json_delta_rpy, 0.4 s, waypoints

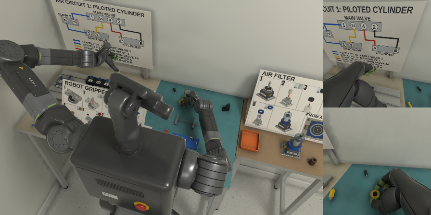R 608 -16 26, 6 64 -76, 100 -10 0, 10, tips 15 29 124, 15 65 125, 6 44 69, -9 40 61, -21 39 55. L 532 303 270, 29 -51 -81, -86 -50 0, 96, tips 15 12 123, 21 -106 124, 4 -106 125, -13 -107 122, -28 -104 102. Base. Camera -355 -198 1159, 61 19 -77, 30 -95 0

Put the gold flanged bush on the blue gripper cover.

{"right": {"position": {"x": 0.2, "y": 0.4, "z": 16.3}, "grip": 0.00, "thumb": {"thumb_x": 0.8, "thumb_y": 8.2, "thumb_z": -2.1}, "index": {"index_x": 1.0, "index_y": -8.1, "index_z": -2.2}, "middle": {"middle_x": 0.0, "middle_y": 0.1, "middle_z": -4.9}, "ring": {"ring_x": -1.0, "ring_y": 0.9, "ring_z": -3.7}, "little": {"little_x": -0.2, "little_y": 1.3, "little_z": -3.2}}, "left": {"position": {"x": 0.1, "y": 0.1, "z": -0.1}}, "base": {"forward": -0.1, "left": 0.0, "turn_left": 0.0}}
